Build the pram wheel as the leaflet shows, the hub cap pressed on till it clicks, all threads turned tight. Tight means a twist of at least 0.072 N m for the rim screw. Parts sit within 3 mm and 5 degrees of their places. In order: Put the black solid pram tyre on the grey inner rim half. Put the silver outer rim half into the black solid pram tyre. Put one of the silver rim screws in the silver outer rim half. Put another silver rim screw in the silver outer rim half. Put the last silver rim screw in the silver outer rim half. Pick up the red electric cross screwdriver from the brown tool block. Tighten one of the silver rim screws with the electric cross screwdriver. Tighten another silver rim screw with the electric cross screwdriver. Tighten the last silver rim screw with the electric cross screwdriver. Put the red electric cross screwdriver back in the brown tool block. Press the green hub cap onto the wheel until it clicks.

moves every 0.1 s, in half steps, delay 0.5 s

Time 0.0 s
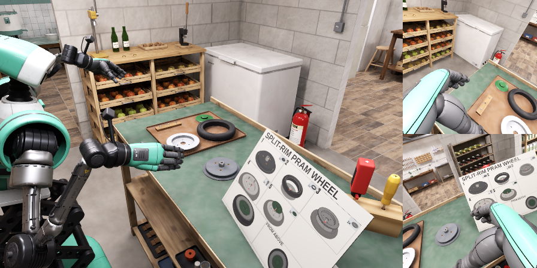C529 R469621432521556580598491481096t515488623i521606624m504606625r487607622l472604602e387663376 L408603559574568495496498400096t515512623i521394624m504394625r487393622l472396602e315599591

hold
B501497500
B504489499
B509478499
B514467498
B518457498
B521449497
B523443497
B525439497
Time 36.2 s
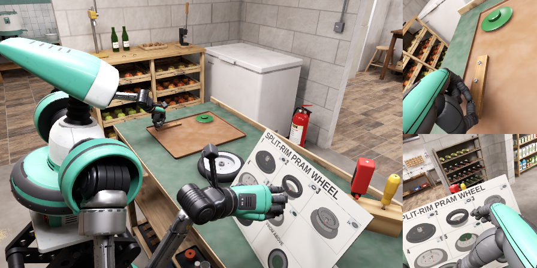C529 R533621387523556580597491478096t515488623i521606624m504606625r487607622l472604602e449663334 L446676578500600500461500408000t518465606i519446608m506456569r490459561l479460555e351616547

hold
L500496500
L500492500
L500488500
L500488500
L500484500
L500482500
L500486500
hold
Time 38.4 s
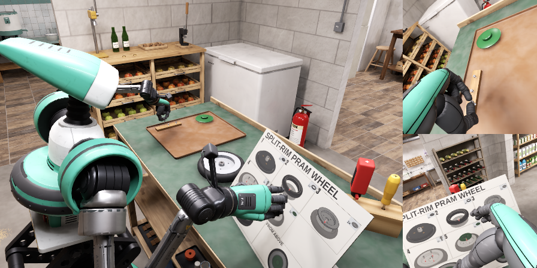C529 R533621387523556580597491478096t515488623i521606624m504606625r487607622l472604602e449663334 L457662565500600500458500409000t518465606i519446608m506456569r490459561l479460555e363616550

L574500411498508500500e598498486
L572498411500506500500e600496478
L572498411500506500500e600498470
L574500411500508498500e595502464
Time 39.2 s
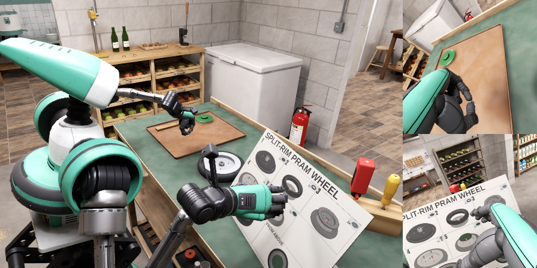C529 R533621387523556580597491478096t515488623i521606624m504606625r487607622l472604602e449663334 L488662528500600500450500414000t518465606i519446608m506456569r490459561l479460555e403616548

L557524431500506498500e559510449
L533540459
L512544486
L500532500
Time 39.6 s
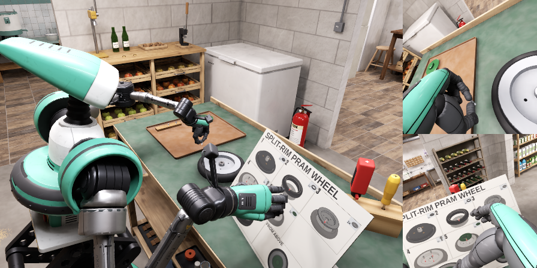C529 R533621387523556579597491478096t515488623i521606624m504606625r487607622l472604602e449663334 L503662510499600500446500416000t518465606i519446608m506456569r490459561l479460555e422616537

hold
hold
hold
L502506496
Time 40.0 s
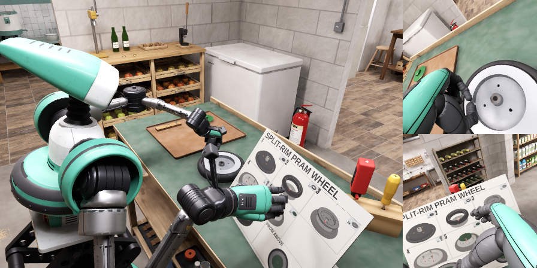C529 R533621387523556580597492478096t515488623i521606624m504606625r487607622l472604602e449663334 L513668499499600500443500418000t518465606i519446608m506456569r490459561l479460555e431619530

L504512494
L504510496
hold
hold
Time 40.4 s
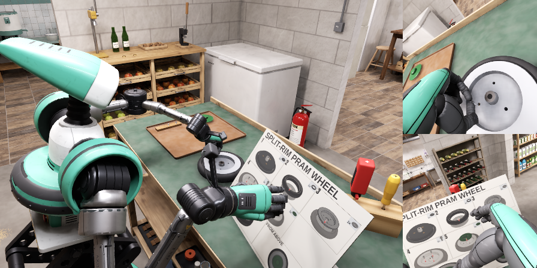C529 R533621387523556580597491478096t515488623i521606624m504606625r487607622l472604602e449663334 L513670499500600500443500418000t518465606i519446608m506456569r490459561l479460555e430620530

hold
hold
L500500500
L500504502
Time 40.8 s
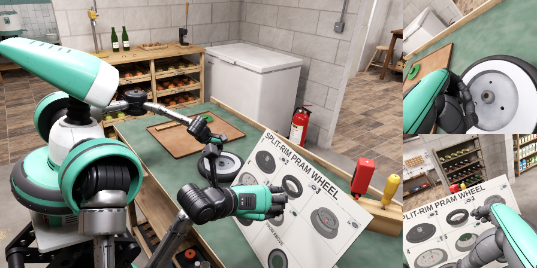C529 R533621387523556580597492478096t515488623i521606624m504606625r487607622l472604602e449663334 L513672498500600500443500418000t518465606i519446608m506456569r490459561l479460555e431621529

L498506502
L498506502
L500506500
L500508500
L500508500
L500508500t500497499i501503498
hold
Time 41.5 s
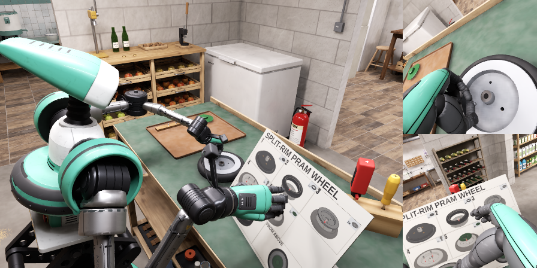C529 R533621387523556580597492478096t515488623i521606624m504606625r487607622l472604602e449663334 L513673498500600500443500418000t518465606i519446608m506456569r490459561l479460555e431622529

hold
hold
Lt500499500i500501500
Lt501500500i499500500
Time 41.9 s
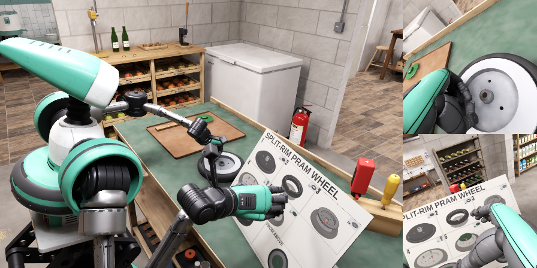C529 R533621387523556580597491478096t515488623i521606624m504606625r487607622l472604602e449663334 L513674498500600500443500418000t518465606i519447608m506456569r490459561l479460555e431622529

Lt500501500i500499500
Lt500502500i500498500
Lt500503501i500497500
Lt500504501i500497500
Lt500503500
Li500498500
hold
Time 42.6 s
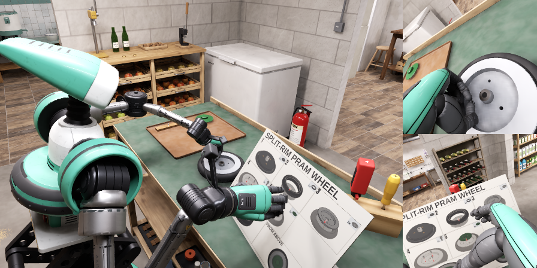C529 R533621387523556580597491478096t515488623i521606624m504606625r487607622l472604602e449663334 L513675498500600500443500418000t518466606i519446608m506456569r490459561l479460555e431622529

hold
L500494500
L498484500
L498474498t500499500i499498500m500500501r500500501l500500501
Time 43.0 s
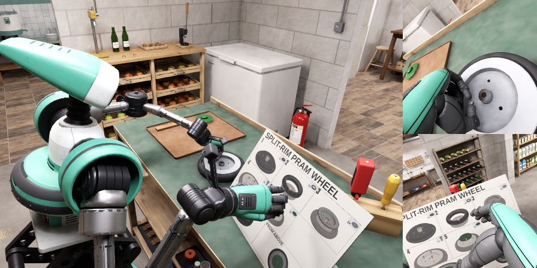C529 R533621387523556580597491478096t515488623i521606624m504606625r487607622l472604602e449663334 L513675498500600500443500418005t518470606i519442607m506456569r490459561l479460555e431622529

L496468494t500497500i499497500m500500503r500500502l500500502
L496472494m500500504r500501503
Lr500501503l500500502
Lm500500502r500500502
Lm500500502r500500502l500500501
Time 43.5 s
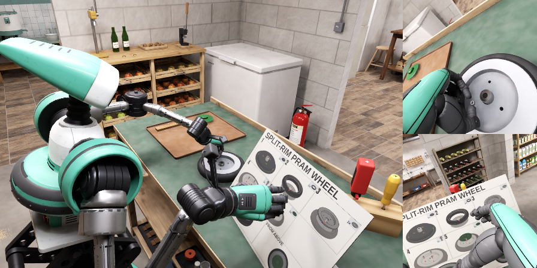C529 R533621387523556580597491478096t515488623i521606624m504606625r487607622l472604602e449663334 L513672498500600500443500418006t518470606i519441607m506456569r490459561l479460555e431621529

Ll500501501
L494488506t500503500i500498500e496488506
L486470516500498500500e488480514
L473466538500494500500t500502500l500500501e472482528
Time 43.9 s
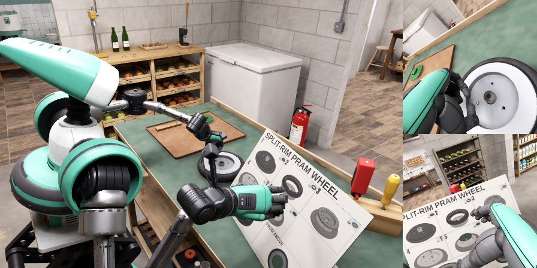C529 R533621387523556580597491478096t515488623i521606624m504606625r487607622l472604602e449663334 L513669497500600500443500418004t518467606i518439608m506457573r490460565l478460558e431620529

L457478565500490500500e453492543
L443494585500486500500e435498551
L438498593500484500500e427500551
L438498593500484500500l501501500e425498547
L438500593500486502500e425500541
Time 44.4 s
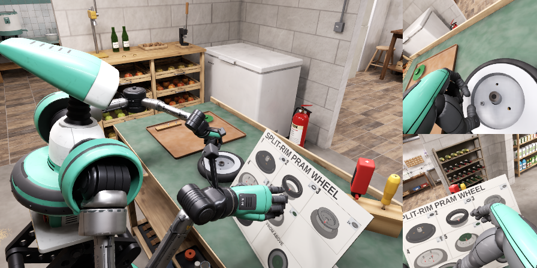C529 R533621387523556580597492478096t515488623i521606624m504606625r487607622l472604602e449663334 L510664501500600500444500417008t518470606i518437608m506457574r490460566l478461559e428617532

L440500593500486502500e423498535
L438500591500486502500e421498531
L438498591500486500500e422498525
L438498591500486500500e420498521
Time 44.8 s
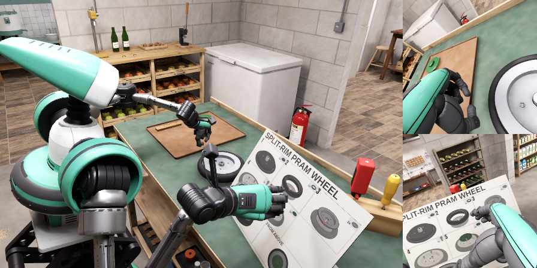C529 R533621387523556580597491478096t515488623i521606624m504606625r487607622l472604602e449663334 L498664519501600500453500412008t518470606i518437608m506457574r490460566l479461559e414617543

L440498591500486500500e424496515
L440500591500484502500e428496511
L438498593500484502500e432496505
L438498593500486500500
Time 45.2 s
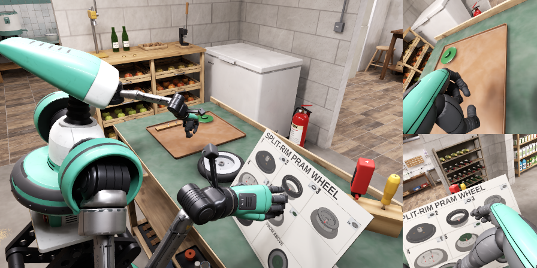C529 R533621387523556580597492478096t515488623i521606624m504606625r487607622l472604602e449663334 L485664538500600500462500407008t518470606i518437608m506457574r490460566l479461559e397617549

L438498593502486500500
L438500591502486500500
L443506585500486500500
L449518575500488500500
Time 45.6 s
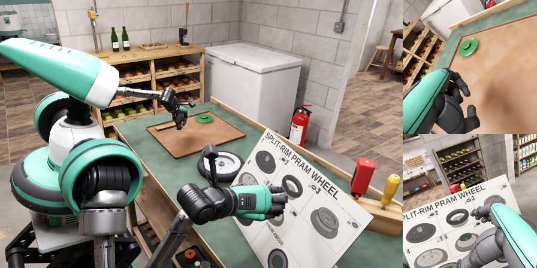C529 R533621387523556580597492478096t515488623i521606624m504606625r487607622l472604602e449663334 L473663556500600499472499404008t518470606i518437608m506457574r490460566l479461559e382616552

L465532555500492500500
L482544526
L496538506502498500500
L500520500
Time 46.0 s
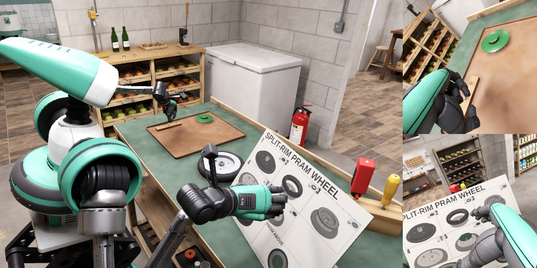C529 R533621387523556580597491478096t515488623i521606624m504606625r487607622l472604602e449663334 L460664575500600500482500402008t518470606i518437608m506457574r490460566l479461559e370616551

hold
L500500498
hold
hold
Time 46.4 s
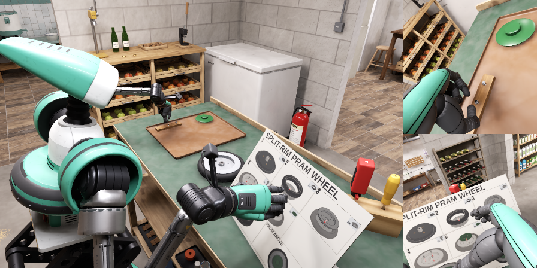C529 R533621387523556580597491478096t515488623i521606624m504606625r487607622l472604602e449663334 L455671582500600500486500401008t518470606i518437608m506457574r490460566l479461559e366618551

L500510508
L498518514
L498522512
L500518504
L500510500
hold
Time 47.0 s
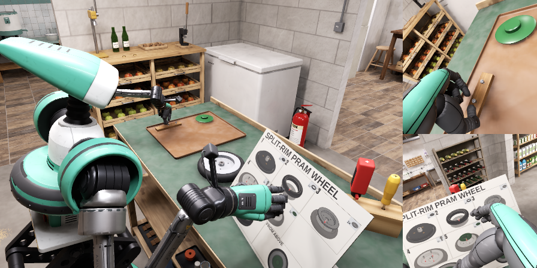C529 R533621387523556580597491478096t515488623i521606624m504606625r487607622l472604602e449663334 L455672582500600500486500401008t518470606i518437608m506457574r490460566l479461559e366618551

hold
hold
Lt500495500i500505500
hold
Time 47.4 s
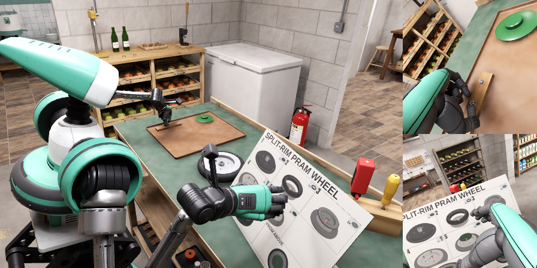C529 R533621387523556580597491478096t515488623i521606624m504606625r487607622l472604602e449663334 L455676584500600500486500401008t518470606i518437608m506457574r490460566l479461559e367619551

Li500505500
Lt500498500i501505500
Li501505500
Lt500498500i501505500
Lt500501499i500501499
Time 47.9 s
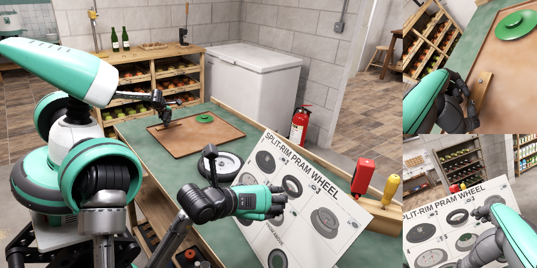C529 R533621387523556580597491478096t515488623i521606624m504606625r487607622l472604602e449663334 L455676584500600500486500401004t518467606i518439608m506457574r490460566l479461559e366619551

Lt501500499m500500498r500499498l500499498
Lt500498499i500502499m500500497r500500497l500500498
Lm500500497l500500497
Lm500500497r500500497l500500498
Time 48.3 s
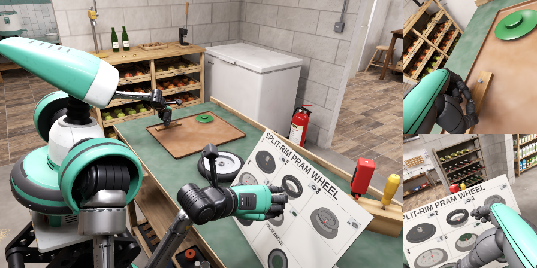C529 R533621387523556580597491478096t515488623i521606624m504606625r487607622l472604602e449663334 L455676584500600500486500401000t517465606i519445608m506457574r490460566l479461559e366619551

Lm500500497l500499498
hold
Lr499499499
hold
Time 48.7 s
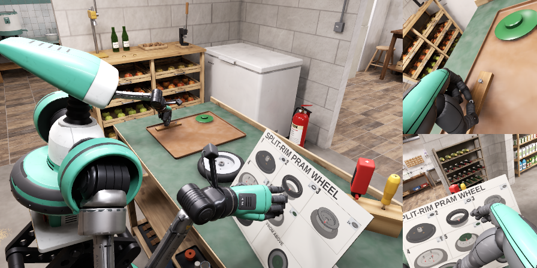C529 R533621387523556580597491478096t515488623i521606624m504606625r487607622l472604602e449663334 L455676584500600500486500401000t518465606i519446607m507456572r490460564l479461558e366619551

hold
hold
hold
hold
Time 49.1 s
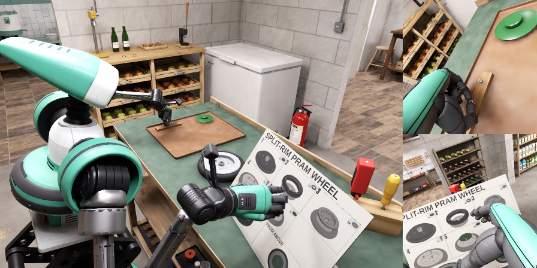C529 R533621387523556580597491478096t515488623i521606624m504606625r487607622l472604602e449663334 L455676584500600500486500401000t517465606i519446608m507456569r490460561l479460555e366619551

hold
L500498500
L500492500e502488502
L500488500e502488502
L500486500e498496500
L500482500
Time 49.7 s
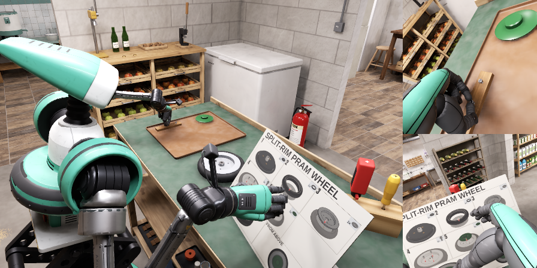C529 R533621387523556580597491478096t515488623i521606624m504606625r487607622l472604602e449663334 L455676584500600500486500401000t517465606i519446608m507456569r490459561l478460555e366619551

L500480500
L500486500
hold
hold
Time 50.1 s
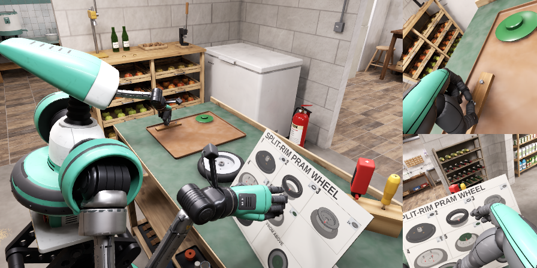C529 R533621387523556580597492478096t515488623i521606624m504606625r487607622l472604602e449663334 L455674584500600500486500401000t517465606i519446608m507456569r490459561l478460555e366618551

hold
L500470498
L504444494500502500500
L516444476500512500500t501497499i500503499
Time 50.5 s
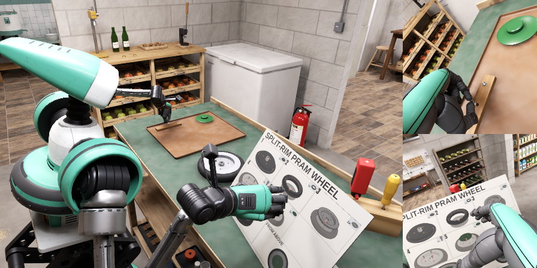C529 R533621387523556580597492478096t515488623i521606624m504606625r487607622l472604602e449663334 L455672584500600500486500401000t517465606i519446608m507456569r490459561l478460555e366618551

L529466453500524500500
L543482435500532500500
L549492427500538500500
L551500423500540502500e522496504
L551500423500538500500e526494504
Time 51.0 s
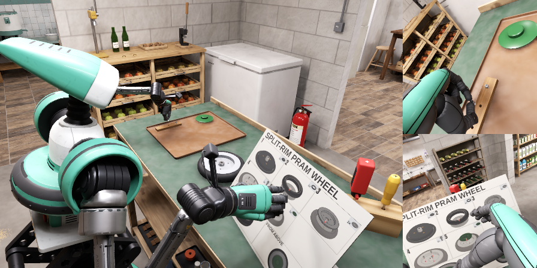C529 R533621387523556580597491478096t515488623i521606624m504606625r487607622l472604602e449663334 L456665583500600500485500401000t517465606i519446608m507456569r490459561l478460555e366616551

L551498423498538500500
L551500423498538500500
L549500423500538500500
L549500423500538500500
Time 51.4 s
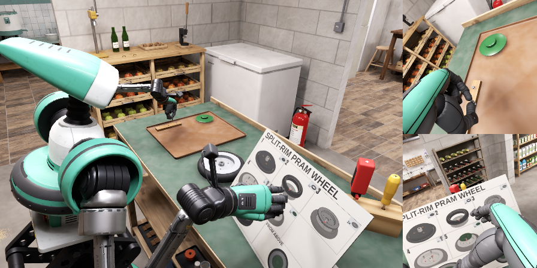C529 R533621387523556580597491478096t515488623i521606624m504606625r487607622l472604602e449663334 L465662570500600500462500408000t518465606i519446608m507457568r490459561l478460555e370616552

L551498423500540500500
L551498423500540498500e542498497
L551498423500538498500e542496497
L551498423498538500500e548498495
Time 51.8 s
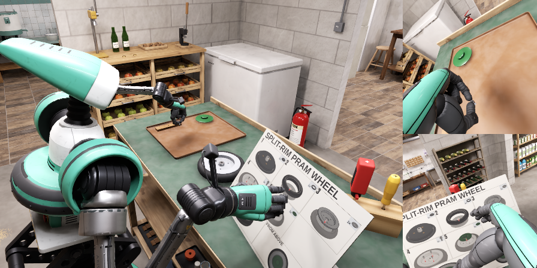C529 R533621387523556580597491478096t515488623i521606624m504606625r487607622l472604602e449663334 L475662554500600500438500421000t518465606i519446608m507457568r490459561l478460555e377616552

L549502423498538500500e550504493
L551498423500538498500e550502491
L549500423500538498500
L551498423500538500500
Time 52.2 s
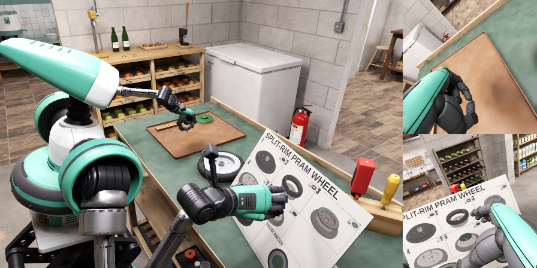C529 R533621387523556580597491478096t515488623i521606624m504606625r487607622l472604602e449663334 L485662538500600500419500441000t518465606i519446608m507457568r490459561l478460555e386616552

L551498423500538500500
L551498423500540500500
L549500423500540498500e556500477
L549500423498538498500
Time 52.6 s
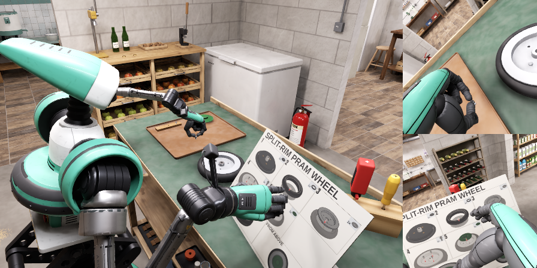C529 R533621387523556580597492478096t515488623i521606624m504606625r487607622l472604602e449663334 L496662523500600500406500465000t518465606i519446608m507457568r490459561l478460555e397616550

L549498423498538500500
L549502425500538500500
L543512433500534498500
L535524445500526498500
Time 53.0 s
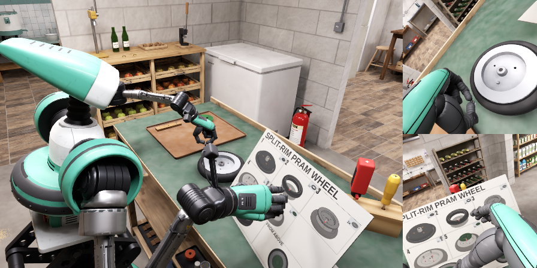C529 R533621387523556580597491478096t515488623i521606624m504606625r487607622l472604602e449663334 L506662507499600500400499493000t518465606i519446608m507457568r490459561l478460555e409617545

L519538470500516498500
L508544488e506516492
L500532500
hold
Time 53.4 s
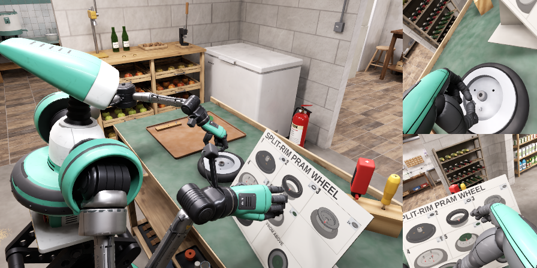C529 R533621387523556580597491478096t515488623i521606624m504606625r487607622l472604602e449663334 L517662491499600500402499520000t518465606i519446608m507457568r490459561l478460555e421619538

hold
hold
L498502500
L494506498
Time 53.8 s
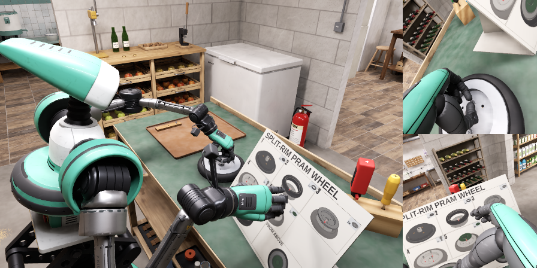C529 R533621387523556580597491478096t515488623i521606624m504606625r487607622l472604602e449663334 L520670486500600500404500529000t518465606i519446608m507457568r490459561l478460555e424622535

L492508496
L494506496
hold
L498502498
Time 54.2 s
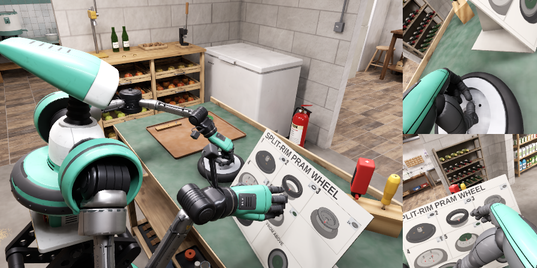C529 R533621387523556580597492478096t515488623i521606624m504606625r487607622l472604602e449663334 L520670486500600500404500529000t518465606i519446608m507457568r490459561l478460555e424622536

hold
hold
L500500500
L500502500
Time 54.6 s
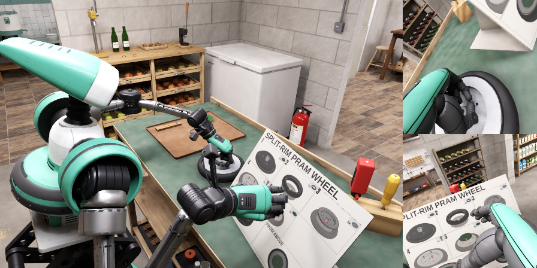C529 R533621387523556580597491478096t515488623i521606624m504606625r487607622l472604602e449663334 L519672485500600500404500529000t518465606i519446608m507457568r490459561l478460555e423623536

L500506500
L500506500
L500506500
L500508502
L500510502
L500508502
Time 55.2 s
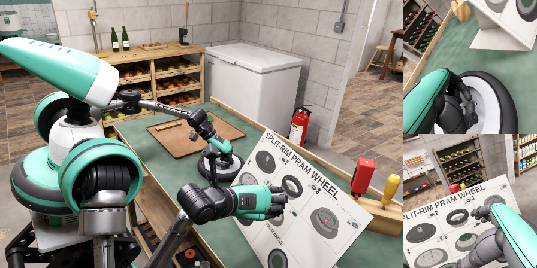C529 R533621387523556580597491478096t515488623i521606624m504606625r487607622l472604602e449663334 L519672485500600500404500529000t518465606i519446608m507457568r490459561l478460555e423623536

hold
hold
hold
Lt500499500i500502499
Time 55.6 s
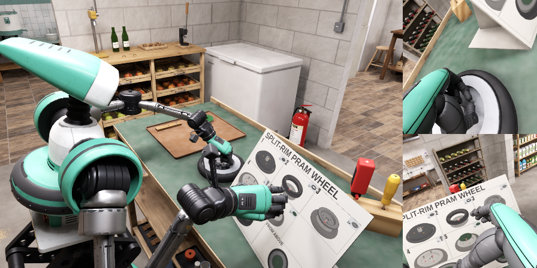C529 R533621387523556580597491478096t515488623i521606624m504606625r487607622l472604602e449663334 L519674485500600500404500529000t518465606i519446608m507457568r490459561l478460555e423624536

Lt500499500i500500501
Lt500501500i500499500
Lt500502500i500498500
Lt500503501i500497500
L500502500t500504501i499496500
Lt500503500
Lt500500499i499496500m500500502r500500502l500500502
Lt500498499m500501503r500501503l500501503
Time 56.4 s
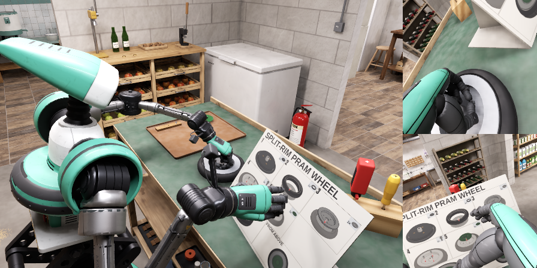C529 R533621387523556580597492478096t515488623i521606624m504606625r487607622l472604602e449663334 L519675485500600500404500529000t518466606i519445608m507457568r490459561l478460555e423624536

Lt500498500m500501503
L500494500m500500502r500500502l501501502
L498482500m500499503r500500502
L496472500
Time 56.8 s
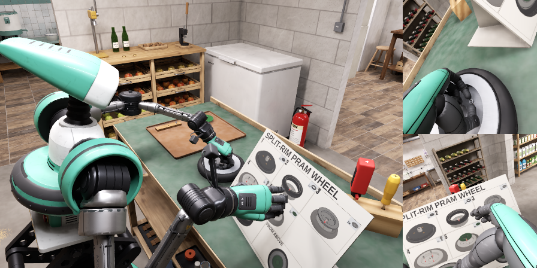C529 R533621387523556580597491478096t515488623i521606624m504606625r487607622l472604602e449663334 L519675485500600500404500529005t518469607i518441608m507457569r490459561l478460556e423624536

L492468502l500500501
L492474502r500500501
hold
hold
